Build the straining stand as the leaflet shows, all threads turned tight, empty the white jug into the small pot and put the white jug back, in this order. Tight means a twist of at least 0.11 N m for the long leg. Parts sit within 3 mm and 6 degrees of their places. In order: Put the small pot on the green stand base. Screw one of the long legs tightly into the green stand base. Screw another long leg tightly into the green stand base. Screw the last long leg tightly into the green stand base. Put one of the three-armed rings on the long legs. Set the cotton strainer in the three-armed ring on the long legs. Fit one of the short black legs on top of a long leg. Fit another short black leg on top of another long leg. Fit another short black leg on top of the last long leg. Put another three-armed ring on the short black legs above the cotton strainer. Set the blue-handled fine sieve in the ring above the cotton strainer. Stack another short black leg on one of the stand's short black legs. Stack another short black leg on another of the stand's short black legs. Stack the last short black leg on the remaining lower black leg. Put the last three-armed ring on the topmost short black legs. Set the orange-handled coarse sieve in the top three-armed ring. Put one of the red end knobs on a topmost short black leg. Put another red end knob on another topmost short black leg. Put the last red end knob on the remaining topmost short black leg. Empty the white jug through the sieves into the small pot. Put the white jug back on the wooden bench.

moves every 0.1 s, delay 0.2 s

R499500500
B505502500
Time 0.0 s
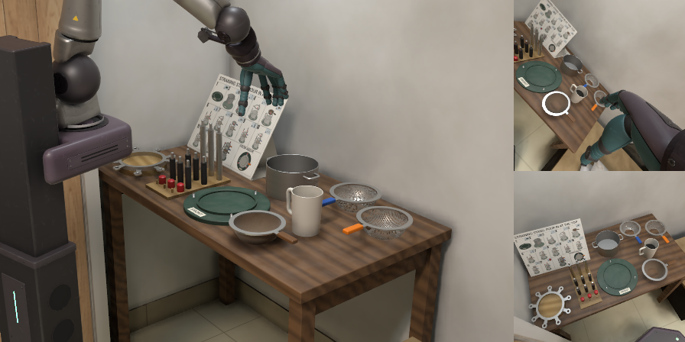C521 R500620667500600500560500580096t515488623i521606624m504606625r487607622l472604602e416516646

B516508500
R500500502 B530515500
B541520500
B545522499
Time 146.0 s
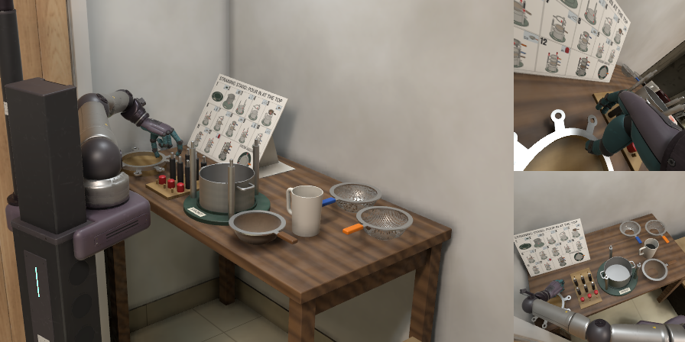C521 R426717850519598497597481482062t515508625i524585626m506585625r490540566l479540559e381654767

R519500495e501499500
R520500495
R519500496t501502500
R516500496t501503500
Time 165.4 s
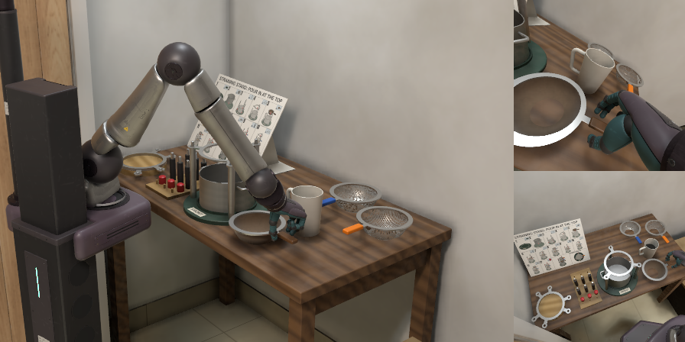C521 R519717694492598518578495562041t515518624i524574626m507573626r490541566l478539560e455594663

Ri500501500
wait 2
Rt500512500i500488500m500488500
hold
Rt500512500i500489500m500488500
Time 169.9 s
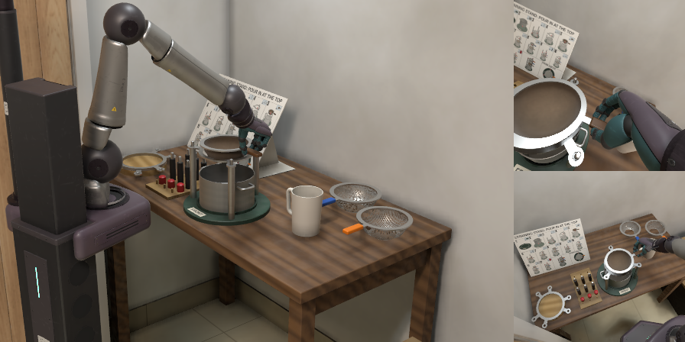C521 R496677750485595527578495563016t514531624i523562625m506562625r490542556l478541551e423576685

R499512499
R499508499499500498500
R500504500497500497500
R499502500
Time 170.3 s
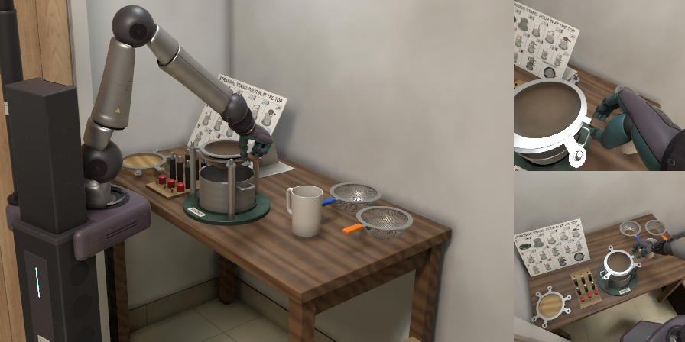C521 R496682750484595528578495563016t514531624i523562625m506562625r490542556l478541551e427578685

hold
hold
hold
Rt502520493i499489496m500491496r500501500
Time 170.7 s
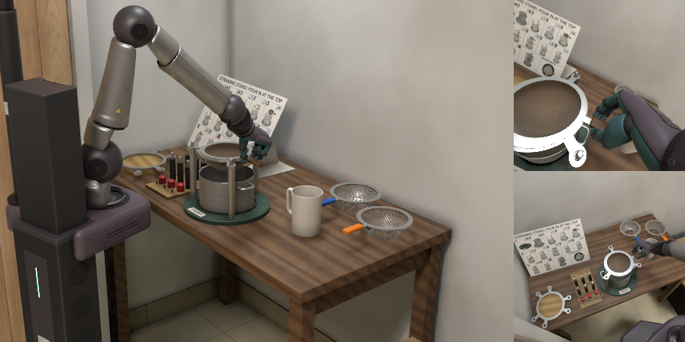C521 R497684750486596525578494563016t514531624i523562625m506562625r490542556l478541551e427578685

Rt501507498i500496499m500497499
Rt500499500i500501500m500501500r500499500
Rt500497500i499503500m500503500r500499500
Rt500496500i499505500m500505500
Rt500492500i500508500m500508500r500500503l500500503
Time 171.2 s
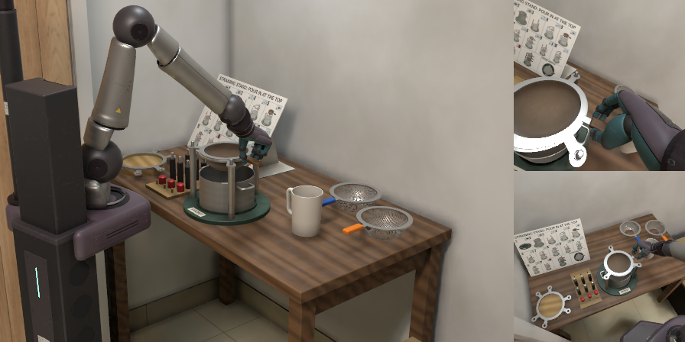C521 R497684750486596525578494563020t514529624i524564626m506564625r490542556l478541551e427578685

Rt501494500i501506500m500506500r500499504l500499503
Rt501497500r500499507l501498506
hold
Rr500500504l501499504
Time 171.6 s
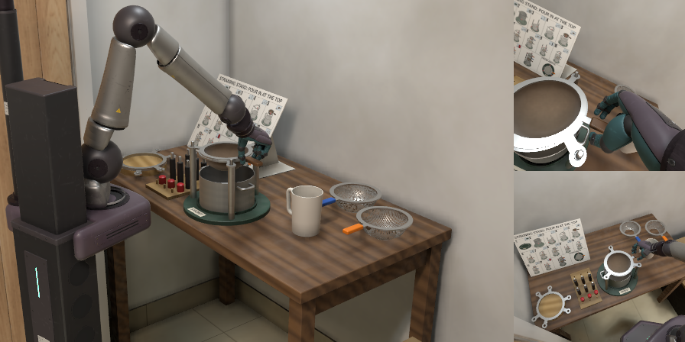C521 R496684750486596526578494563034t515522624i523571626m506571625r490541560l478540554e427578685

R500500499r500500502l500500502
Rr500500502
hold
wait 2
R499495500
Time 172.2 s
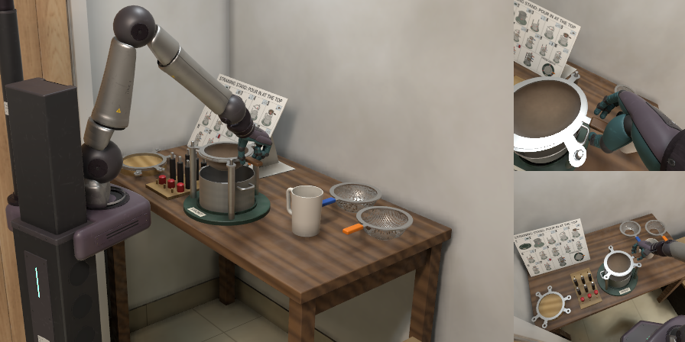C521 R497684750486596526578494563035t515522624i524572626m506572625r490541566l479539559e427578685

R498489501499499500500
R493479508498497499500
R487473517497495499500
R477472532496493498500
R468475544494491498500
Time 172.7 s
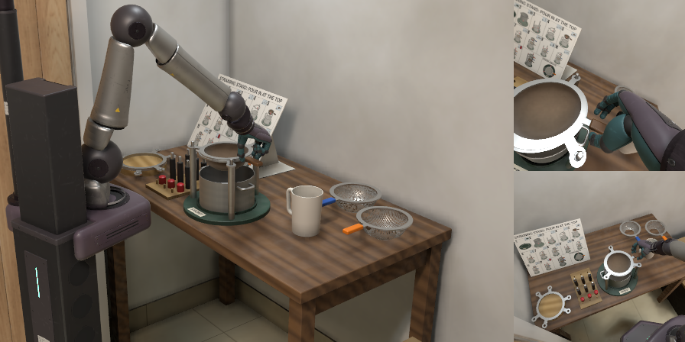C521 R496681751486596524577495564035t515522624i524572626m506572625r490541566l479539559e425577686

R461484555493488497500
R458492561492487496500
R457501564493487496500
R458508566493488495500
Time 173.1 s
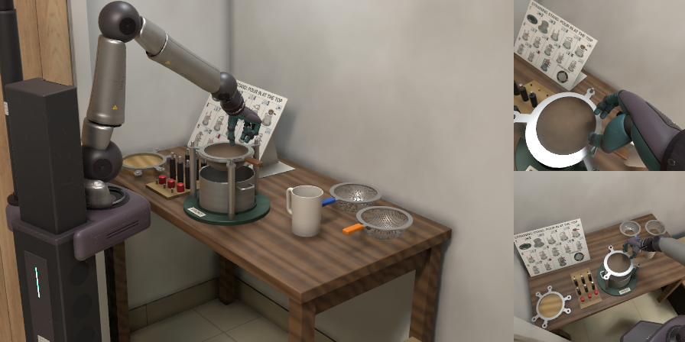C521 R487673764486598517570497572035t515522624i524572626m506572625r490541566l479539559e418576689

R459515565494488495500
R460522564495487494500
R463530560496487493500
R467538555497488493500
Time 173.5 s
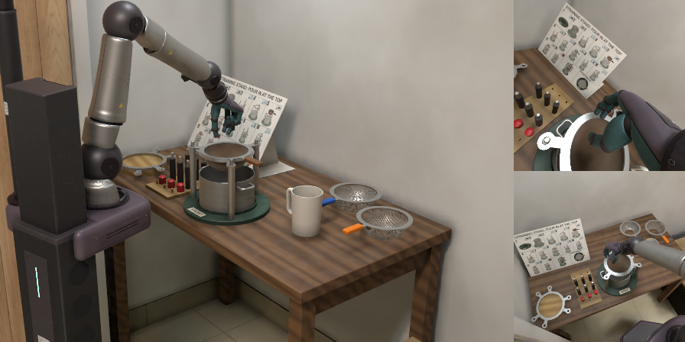C521 R473675786490599506558501581035t515522624i524572626m506572625r490541566l479539559e420577698

R473545545498490494500
R480548535499492495500
R487542522499494496500
R493531512
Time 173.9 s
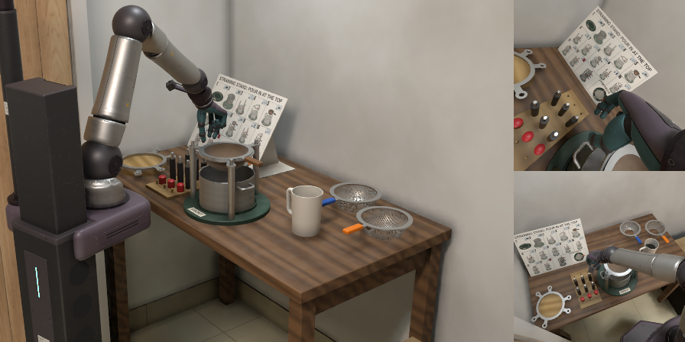C521 R462687805496600500546501589035t515522624i524572626m506572625r490541566l479539559e422583715

R497517504
hold
hold
hold
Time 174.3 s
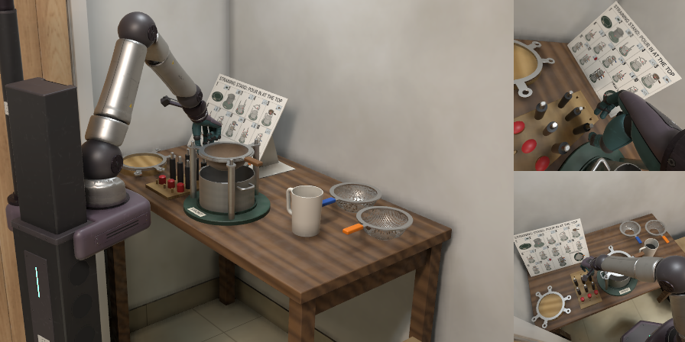C521 R459699811500600499542501591035t515522624i524572626m506572625r490541566l479539559e423588725

hold
hold
hold
R501499498
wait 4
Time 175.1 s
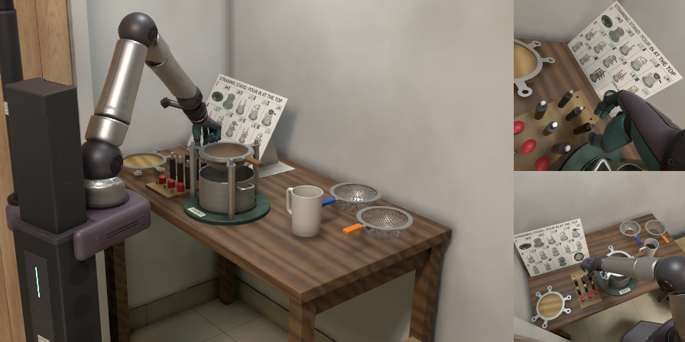C521 R459700811500600499542501591035t515522624i524572626m506572625r490541566l479539559e423588725

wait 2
R500502498501500500500t500505500i500495500m500495500
R500506498
R500513498t500501500i500498500m500499500
R501519499501500500500t500506499i500496499m500497499r500500499
R501523499t500499500i500499500m501500500r500499500
R501524499t500506499i499496499m500496499r500500499l500500499
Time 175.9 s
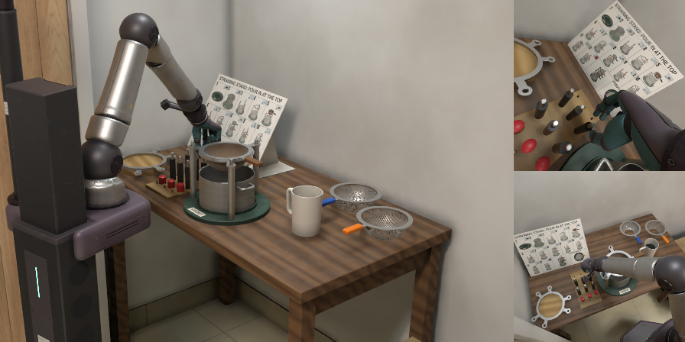C521 R459702811500600500542500591027t515526624i524567626m506568625r490541566l479539559e424589726

R500520498t501512497i499494498m500494498r500500497l501500497
R500514499t500501500i500499500m500499500r500500501l501500500
Rt499495501i501504501m500503501
R500503499t499493502m500504502r500500502l500500502
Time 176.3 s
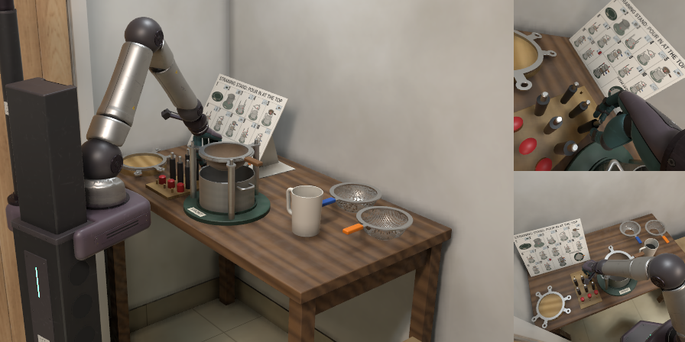C521 R459709811500600500542500591016t516532623i523563624m506564624r490540564l479539558e427592730

Rt500496501m500502501
Rt500499500
hold
hold
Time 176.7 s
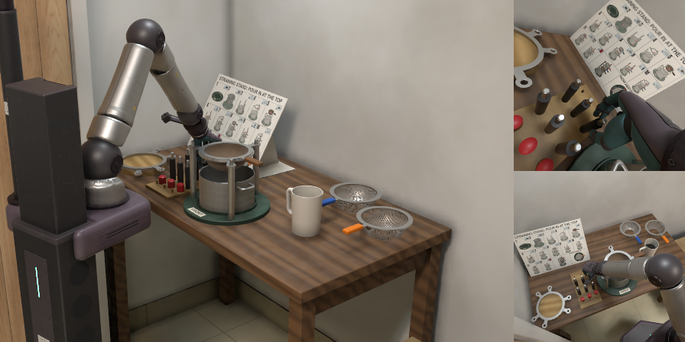C521 R459711811500600500542500591025t515527624i524567625m506567625r490540566l479539560e427593731

Rt500505500i500495500m500495500
hold
Ri500495500m500494500
Rt500501500i500499500m500499500
Rt500505499i499498500m500497499r500500499l500500499
Ri499498499r500500497l500500497
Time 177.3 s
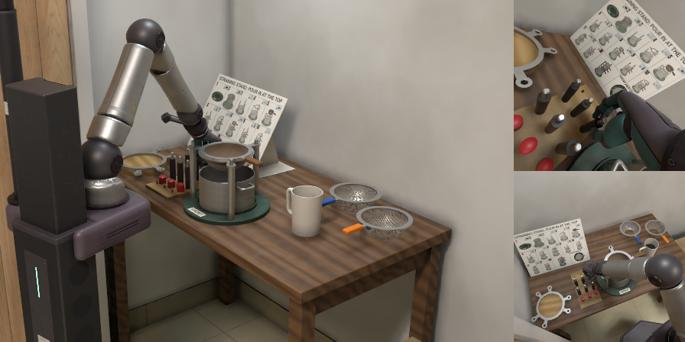C521 R459711811500600500542500591016t515531624i524562625m506561626r490540566l479539560e427593731

R500498499
R500495499i500497499m500497499r500500497l501500497
R500487499t501505499r500500497l501501498
R500476498t501506499m500496499
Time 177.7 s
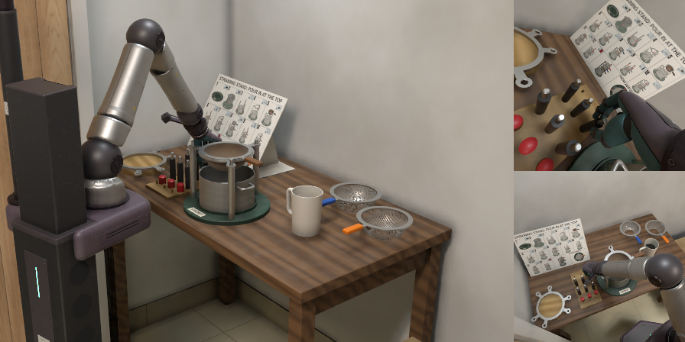C521 R459711811500600500542500591014t515532624i523561625m506561626r490540563l479539557e427593731

R500462497498500501500r500501498l500501498
R500449496497500501500t500506498r500501498
R500438493496499502500i499497499
R500431487495499502500r500501498l500501499
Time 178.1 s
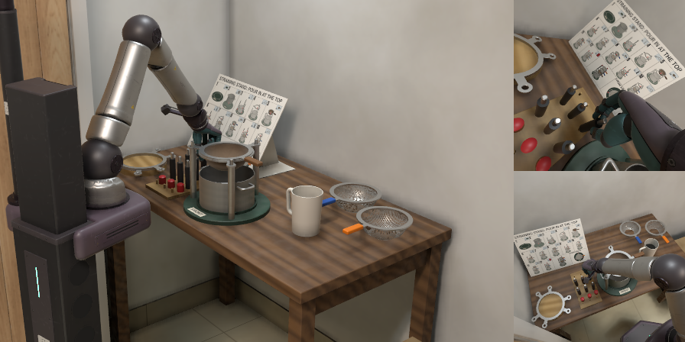C521 R459703811499600499542501591013t515532625i524561625m506561626r490541560l479540554e425590728

R501430479495496502500t501507498m500496498
R502432470495490502500t501508498
R506439459496481502500i500496499m500495498r499501498l500500499
R511447449497471501500l500500498
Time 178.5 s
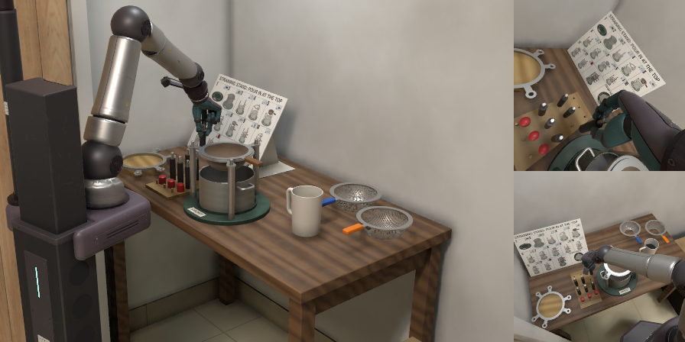C521 R459680806498600494539506592013t515532624i523561625m507560626r490542558l479541553e421582715

R515457442499463501500
R519466436500458501500r500501499
R523475433501455501500
R527482431503455501500
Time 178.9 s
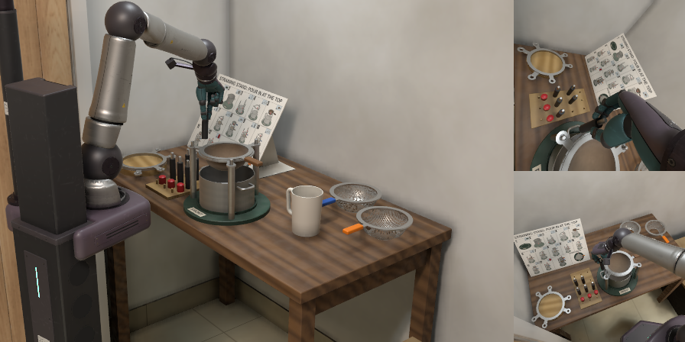C521 R463663789499599490507510599013t515532624i524560625m507560625r490542557l478541551e420577699

R530488430504458502500
R532494429505465503500
R533501432505474503500
R531508438505484503500
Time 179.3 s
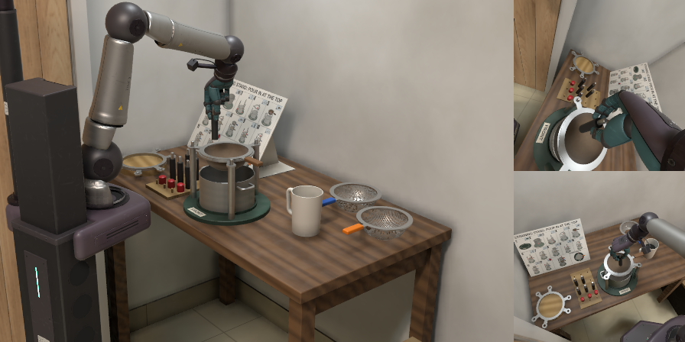C521 R472657766503600493459507591013t515532624i524560625m507560625r490543556l478541551e422577690

R526512449504491503500
R519513463
R511510478501499502500
R505506489
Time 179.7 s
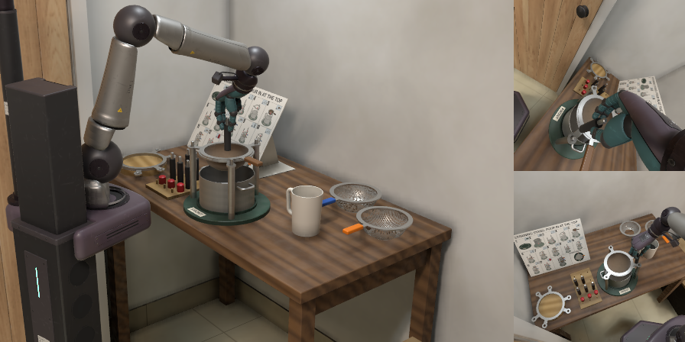C521 R481660747501600500442501582013t515532624i524560625m507560625r490543556l478541551e427578687

hold
hold
hold
hold
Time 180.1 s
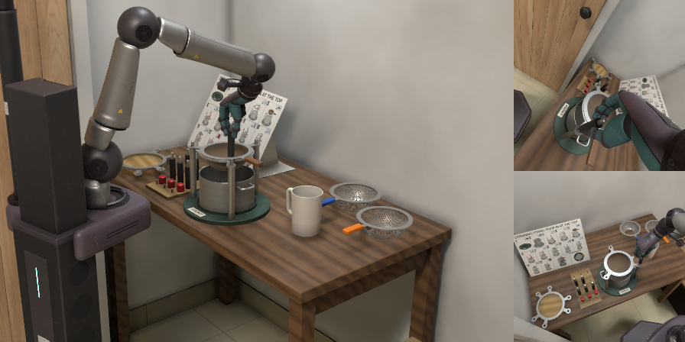C521 R483662743499600500442499581013t515532624i524560625m507560625r490543556l478541551e430578686

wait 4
R499502500501500499500
R498504500503500498500
R498505500
R499505499
R499507499
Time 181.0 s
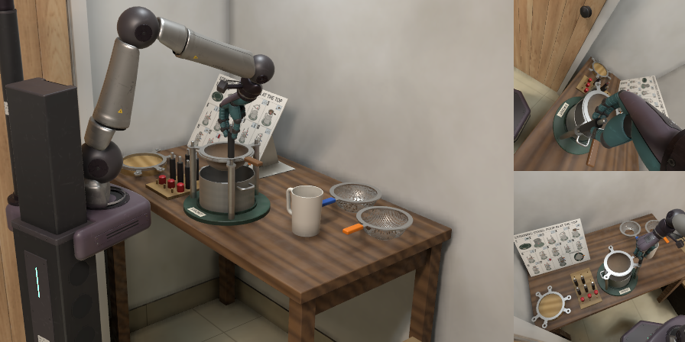C521 R483663743501600502442499581013t515532624i524560625m507560625r490543556l478541551e429578686

R499510499
R499511499
R499511499
R500508499
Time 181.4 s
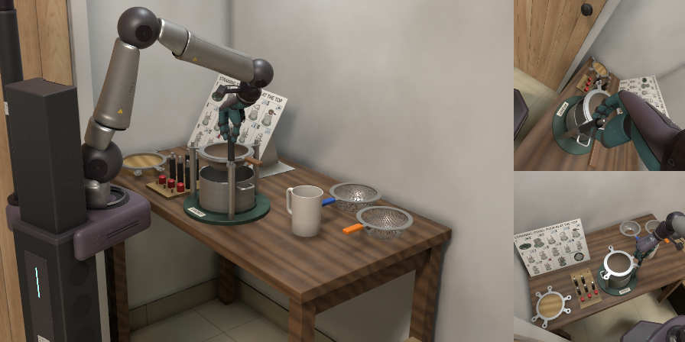C521 R483666743501600503442499581013t515532624i524560625m507560625r490543556l478541551e430578686

R500506499
hold
hold
hold
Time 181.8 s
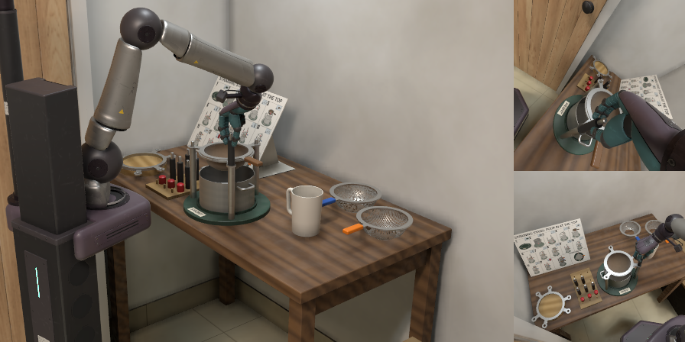C521 R483669743501600503442498581013t515532624i524560625m507560625r490543556l478541551e431579686

Rt501504499i500499500m500498499
Rt501500500i500500501m500499500
R499500500t500498500i500502500m500502500
Rt500496500i500504500m500504500
Rt500496500i500504499m500504500
Rt500498500m500504500r500500501l500500501
Ri500502500r500499502l500500503
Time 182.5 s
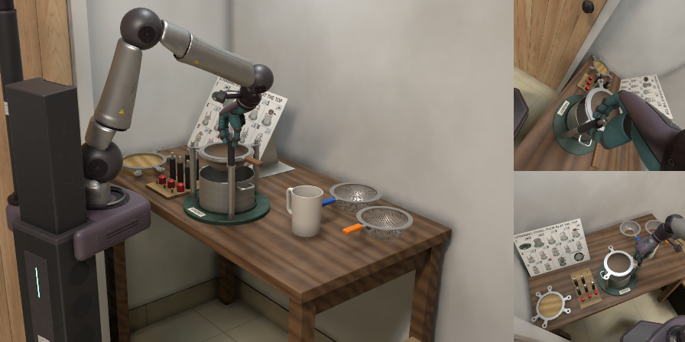C521 R483669743501600503442499581019t515529624i524563625m507563625r490543556l478541551e431579686

Rr500497504l500499503
Rr500497504l501498505
Rr500498504l501499503
Rr500500502l500500503
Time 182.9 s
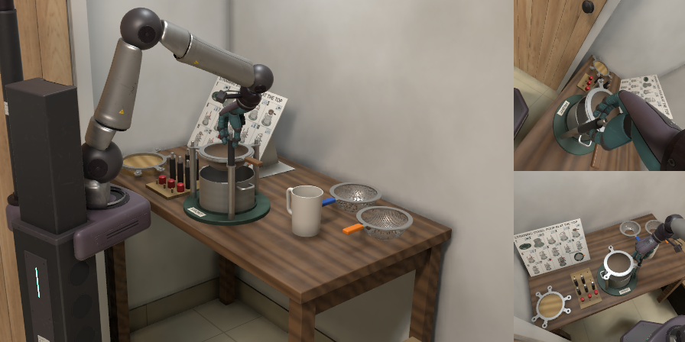C521 R483669743501600503442499581023t515528624i524566625m507566626r490541560l478540554e431579686

Rr500500502l500500502
Rr500500502
Ri499501500r500500502l501500501
R499499499r500500502l501500501
R499495499
R499489500r500501501l500499501
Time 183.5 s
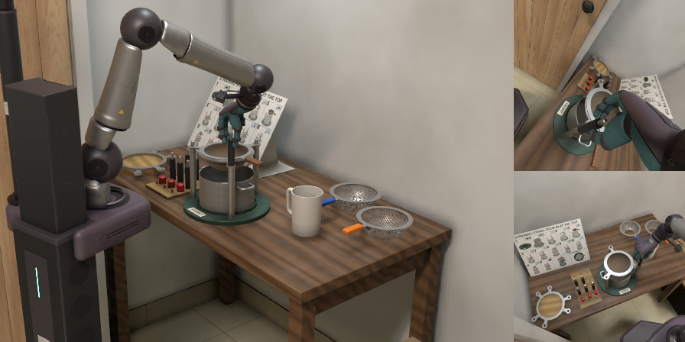C521 R483669743501600503442499581024t515528624i524566625m507566626r490540564l479540558e431579686

R497479503500502500500
R493473510500505500500
R484474523499510500500
R476482538498515500500
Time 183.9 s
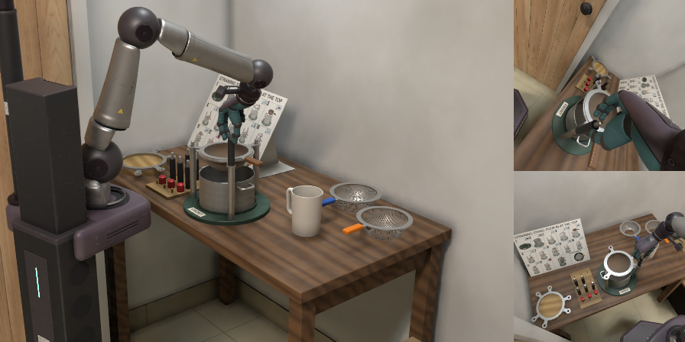C521 R483664744501600503443499582024t515528624i523567625m507566626r490540566l478539560e430578686

R469496552498519500500
R464510563499522500500
R462523569499524500500t502516498
R466528568499525500500t500504500
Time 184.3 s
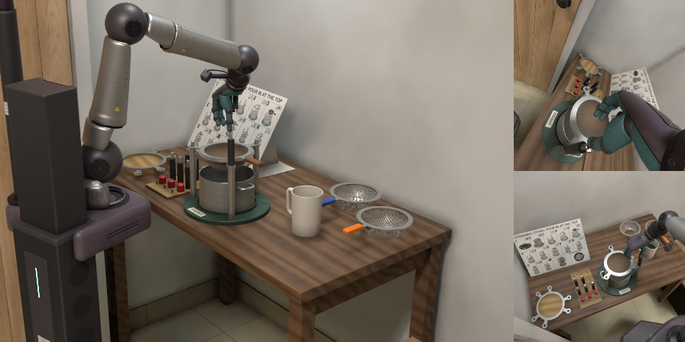C521 R476659757502600500458501591031t514521625i523567625m507566626r490540566l478539560e422576687

R469531567500525500500
R471535567501525500500t500499500
R473538566501525500500t500499500
R475540565501525500500
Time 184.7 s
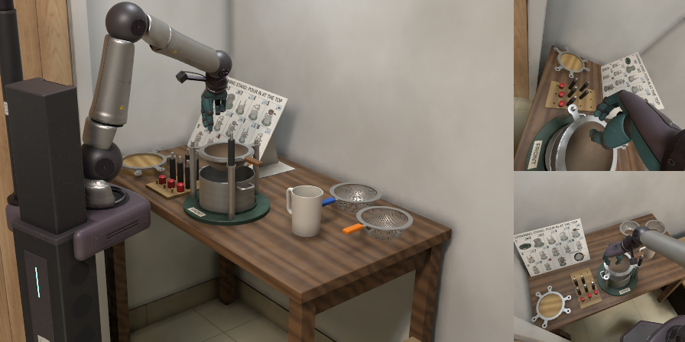C521 R465669780501600497486503599023t515528625i523567625m507566626r490540566l478539560e422577692

R477542564502525500500
R479544563503525499500
R481546558503524499500
R484545550503521499500
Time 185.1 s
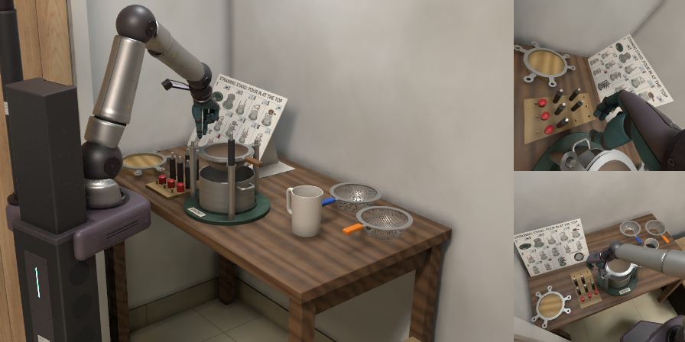C521 R457682802499600497515503599024t515527624i523567625m507566626r490540566l478539560e425580706

R488538536502517499500
R493528523502512499500
R497516512
R499507504501503499500
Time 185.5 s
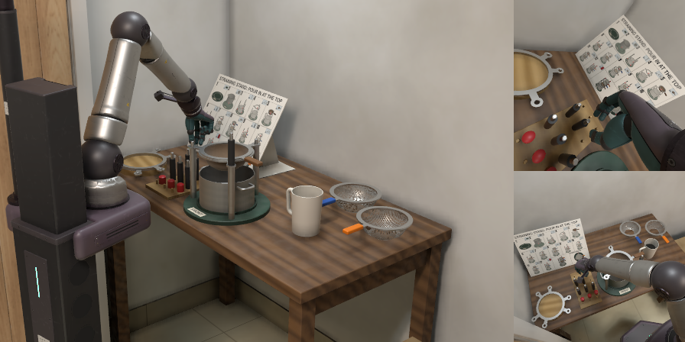C521 R452697818499600500538501593024t515527624i523567625m507566626r490540566l478539560e418588727

hold
hold
hold
hold
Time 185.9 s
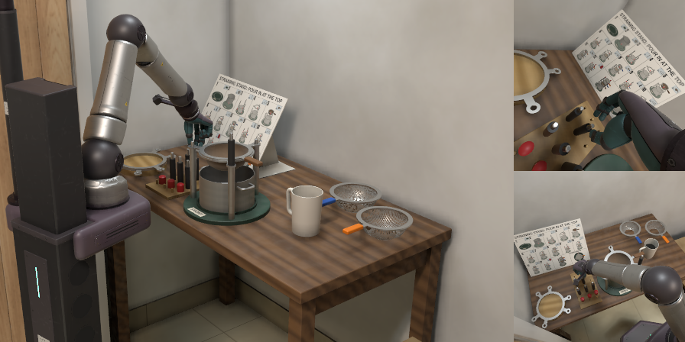C521 R452700820500600500541500591024t515527624i523567625m507566626r490540566l478539560e415591732

hold
R501499499
hold
R501499498
hold
hold
R501499499
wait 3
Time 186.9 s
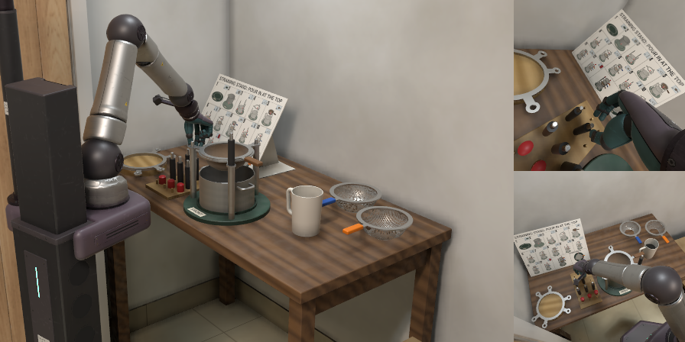C521 R452700820500600500541500591024t515527624i523567625m507566626r490540566l478539560e415591732

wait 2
R500502499
R500506498
R500513498
R500519498
R500523499
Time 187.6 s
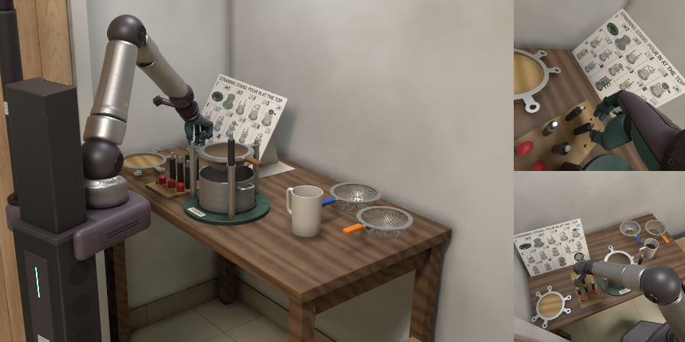C521 R452701820500600500541500591024t515527624i523567625m507566626r490540566l478539560e415591733

R499524499
R500520499
R500514498
hold
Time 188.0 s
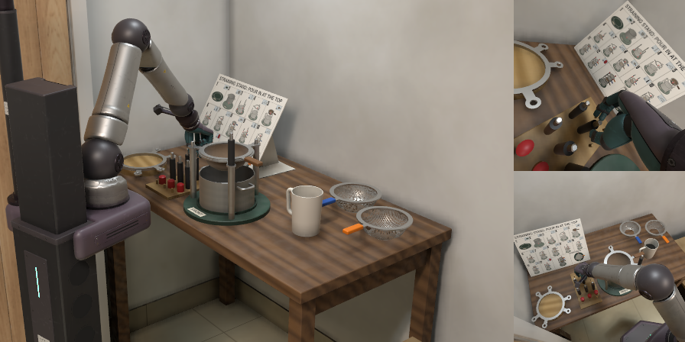C521 R452709820500600500541500591024t515527624i523567625m507566626r490540566l478539560e417594736

hold
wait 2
Rt500505500i500496500m499494500
hold
Rt500505500i500496500
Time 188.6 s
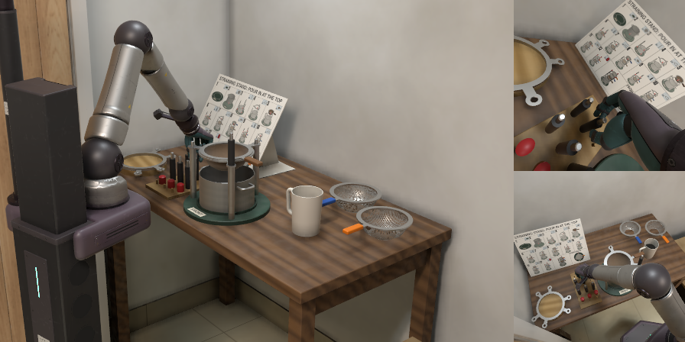C521 R452711820500600500541500591024t515527624i523567625m507566626r490540566l478539560e418596738

Rt500501500i501500500
Rt500505498i500498499m500497498r500500499l500501499
Rm500498499r500500497l501500497
R500498499t500504499m500497499l501500497
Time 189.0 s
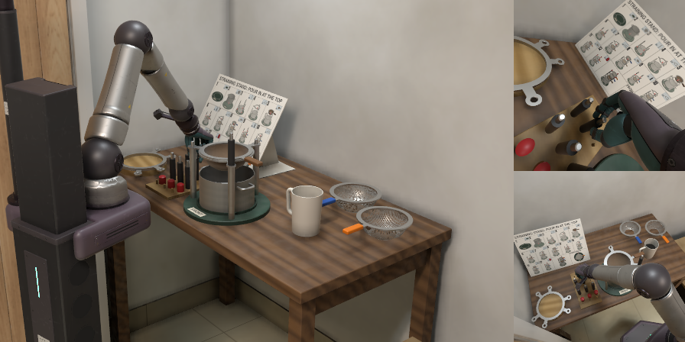C521 R452711820500600500541500591016t515531625i524563625m506561626r490540566l478539560e418596738

R500495499t500504499r500500497l501500497
R502488499500501500500t500505499i500498500r500501497
R505480498500502500500m500497499l500501498
R512470496500503500500t500506499r500501498
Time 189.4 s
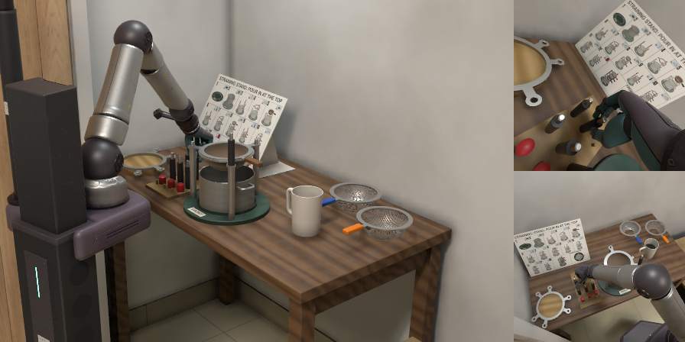C521 R452711820500600500541500591014t515532624i524562625m506560625r490540562l479539556e418595738

R522462493499505500500r500501498l500501498
R534456488499507500500i499497499e494487483
R544454483499509500500t500506498i499496499m500496498r500501498
R549454478500511500500
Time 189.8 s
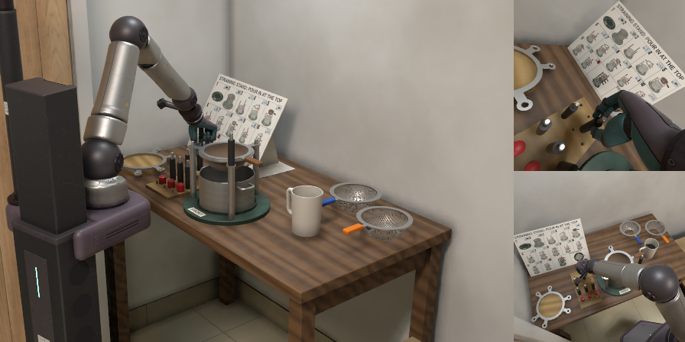C521 R457701819500600500545500589014t515533624i524563625m506560625r490542559l479540554e416592734

R551454474500511500500l500501499
R551454470500511500500t501507498m500496499
R550455468500510500500
R549455465500508500500
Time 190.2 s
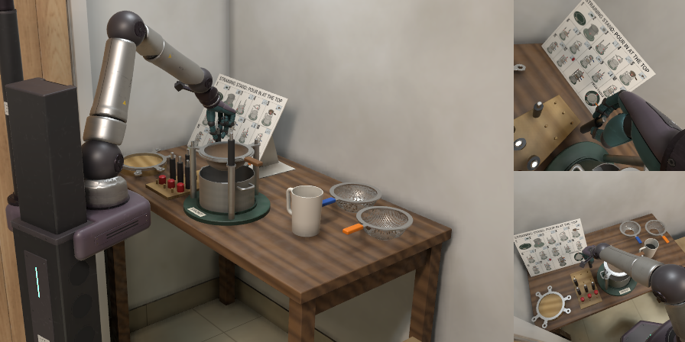C521 R473685812500600500556500583013t515533624i524562625m506560625r490542558l478541553e416588727

R548455464500506500500t500508498r499500499
R545458462l500500499
R541464463
R533474468
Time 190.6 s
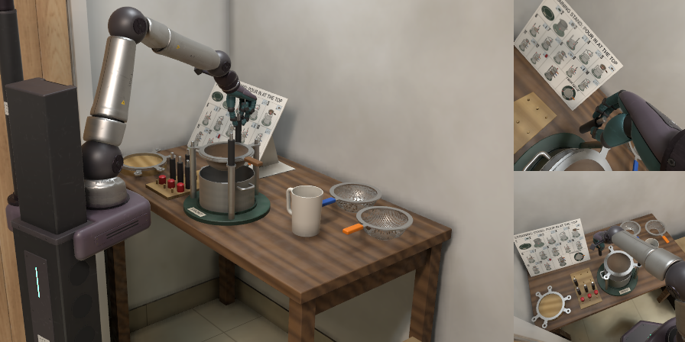C521 R489671800500600500563500578013t515533624i524562625m506560625r490542557l478541552e418584719

R524484476r500501499
R515492484
Rt501508498
hold
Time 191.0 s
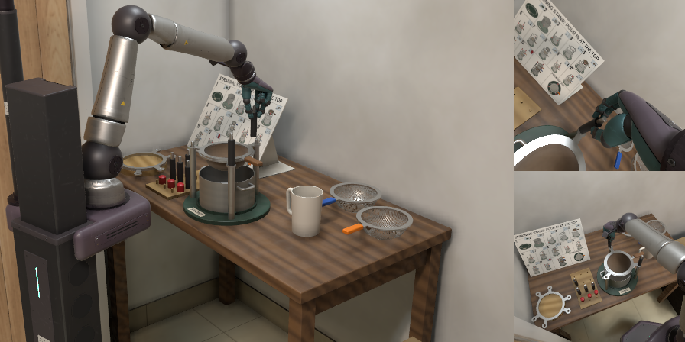C521 R500662790500600500564501577013t515533624i524562625m506560625r490543556l478541551e421582713

hold
hold
R500500498502500499500
R499501498503500498500
R499502498504500498500
